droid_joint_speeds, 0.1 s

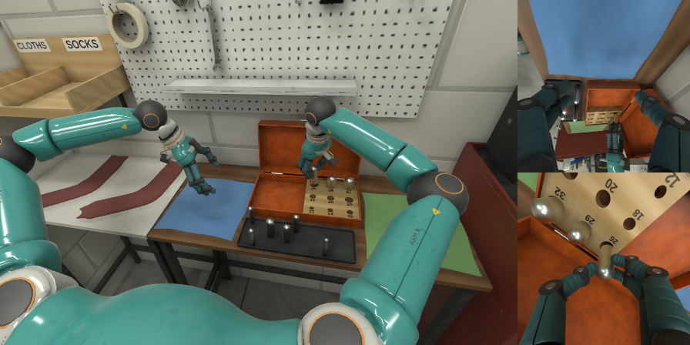R joints 118 65 -63 89 -95 92 101, 636 -201 94, 29 1 -96, -60 78 -17, 17, tips 0 -17 145, 12 18 146, -12 16 147. L joints 140 76 -89 107 -64 64 63, 531 92 132, 18 -42 -89, 98 8 16, 90, tips 0 54 146, 12 -53 147, -12 -53 147. Torso joints 317. Base. Camera -34 -179 596, 77 18 -61, 17 -98 -7

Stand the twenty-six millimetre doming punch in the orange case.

[0.00, -0.02, -0.01, -0.06, -0.01, -0.01, -0.04, 0.98, 0.000, 0.000, 0.000, 0.000, 0.000, 0.000, 0.000, 0.000, 0.000, 0.00, 0.00, 0.00, 0.00, 0.00, 0.00, 0.00, 0.29, 0.000, 0.000, 0.000, 0.000, 0.000, 0.000, 0.000, 0.000, 0.000, 0.000, 0.000, 0.000, 0.00]
